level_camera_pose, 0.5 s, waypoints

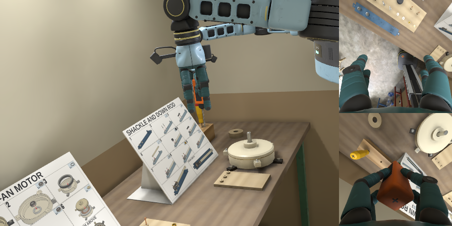R 66 387 1685, -2 100 1, 28 1 -96, 19, tips 19 -18 129, 19 18 130, -19 17 130, -19 -18 130. L 26 241 947, 0 100 0, -3 0 100, 112, tips 19 66 131, 19 -66 131, -19 -66 131, -19 66 131. Base. Camera 677, -4 27 96, 99 16 0
R517597671498600501528501404019t500500500i500500500m500500500r500500500 L507560487500600500497500600112t500500500i500500500m500500500r500500500 B500500500

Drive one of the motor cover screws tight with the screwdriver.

R533608645499600500528500404004t499524488i500463477m500464478r500537477
